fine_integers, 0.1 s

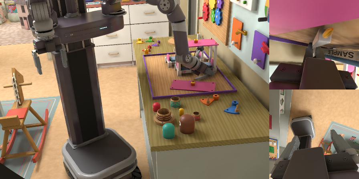R 323 -258 253, 0 0 -100, 0 -100 0, 94. L 418 548 26, 6 81 -59, -100 7 0, 11. Base. Camera 1413 -531 667, -77 46 -45, 54 84 -7
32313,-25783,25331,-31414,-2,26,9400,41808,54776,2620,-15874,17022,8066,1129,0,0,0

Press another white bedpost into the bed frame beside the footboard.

32319,-25772,25337,-31417,-2,14,9400,41774,54741,3006,-15883,17045,8042,0,-1,-3,1
